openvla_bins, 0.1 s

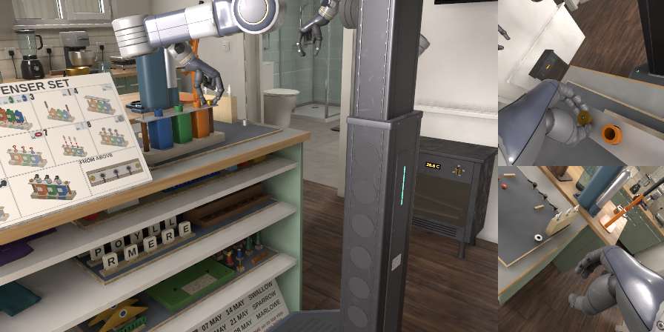R 221 -417 1546, 3 95 31, -87 -13 48, 34, tips 15 22 124, 24 72 126, 6 71 125, -10 40 66, -21 39 59. L -127 -211 1346, 4 95 32, -97 11 -20, 18, tips 15 -30 124, 24 -63 125, 6 -62 125, -10 -43 56, -22 -41 51. Base. Camera 1247, -3 -95 -32

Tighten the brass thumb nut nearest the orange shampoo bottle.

128 128 128 128 128 128 91 128 128 128 128 128 128 128 128 128 128 128 128 128 128 128 128 128 128 128 128 128 7 128 130 129 128 128 128 128 128 128 128 128 128 128 128 128 128 128 128
